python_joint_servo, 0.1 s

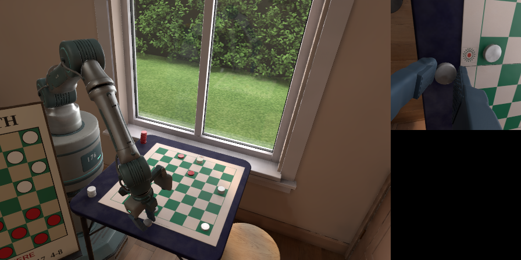R joints 31 51 88 18 45 -24, 575 -270 753, 7 21 -97, 34 91 22, 28. Torso joints 104. Base. Camera 856 -853 1484, -21 84 -50, 96 28 7
arm.servo_j([0.548, 0.892, 1.534, 0.310, 0.792, -0.425])
arm.gripper.move(0.028)
torso.move(0.104)
base.move(0.000, 0.000, 0.000)

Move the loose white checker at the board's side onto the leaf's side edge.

arm.servo_j([0.474, 0.904, 1.485, 0.263, 0.803, -0.311])
arm.gripper.move(0.019)
